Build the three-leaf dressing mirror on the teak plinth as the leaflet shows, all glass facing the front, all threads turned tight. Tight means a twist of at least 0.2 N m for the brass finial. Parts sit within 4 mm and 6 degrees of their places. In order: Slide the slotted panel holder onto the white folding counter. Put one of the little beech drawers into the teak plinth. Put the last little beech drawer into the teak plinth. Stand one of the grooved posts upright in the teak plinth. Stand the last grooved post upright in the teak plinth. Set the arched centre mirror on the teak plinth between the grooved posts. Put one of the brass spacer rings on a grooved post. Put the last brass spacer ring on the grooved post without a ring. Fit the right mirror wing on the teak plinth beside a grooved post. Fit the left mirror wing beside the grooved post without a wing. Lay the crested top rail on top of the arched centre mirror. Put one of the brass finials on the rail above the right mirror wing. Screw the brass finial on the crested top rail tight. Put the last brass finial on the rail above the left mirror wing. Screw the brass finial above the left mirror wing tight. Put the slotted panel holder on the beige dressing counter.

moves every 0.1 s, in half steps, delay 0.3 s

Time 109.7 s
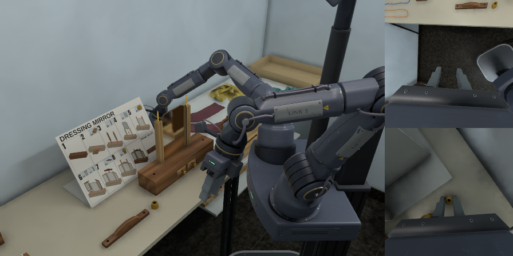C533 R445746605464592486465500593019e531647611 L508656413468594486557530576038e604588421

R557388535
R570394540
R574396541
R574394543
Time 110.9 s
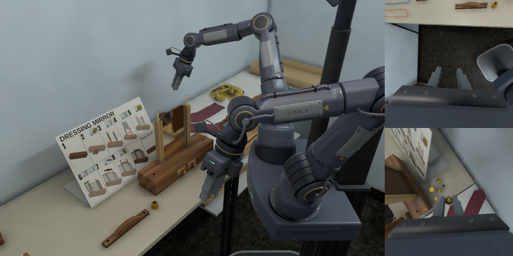C533 R478679618463592488462497592019e570606603 L508656413468594486557530576038e603588421

R483460429546450500500
R481458419534460499500
R479458406504484496500
R481460399471510493500
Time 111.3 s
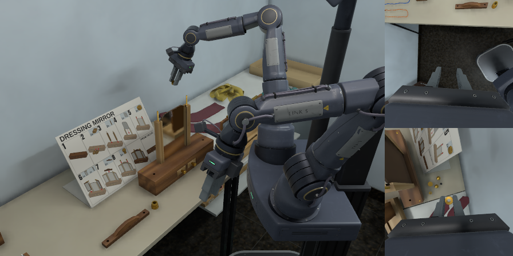C533 R476668605463593507433469568019e573595590 L508656413468594486557530576038e603588421

R485464401451526490500e474518524
R491468404445532493500e480516520
R497470398453528494500
R495470384464522497500
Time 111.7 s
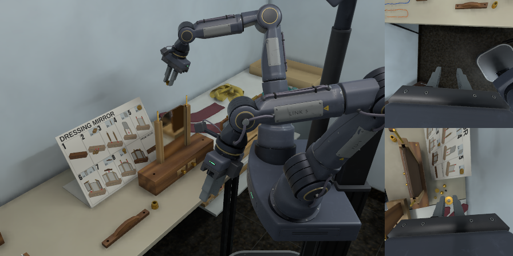C533 R472660585466594501429474565019e570593588 L508656413468594486557530576038e603588421

R487484377482510498500
R479500377
R474524394498500500500
R479544428
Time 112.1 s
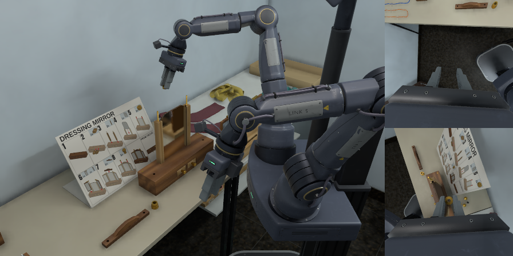C533 R470654562468592478442499581019e566595589 L508656413468594486557530576038e604588421

R488548461
R497542486e481512510
R502524500e493508509
Re498502504
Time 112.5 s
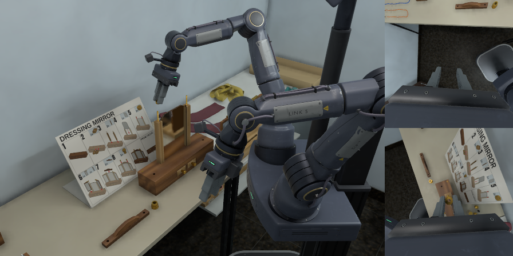C533 R465660541469592477442501581019e555598589 L508656413468594486557530576038e604588421

hold
R504498500
hold
hold
hold
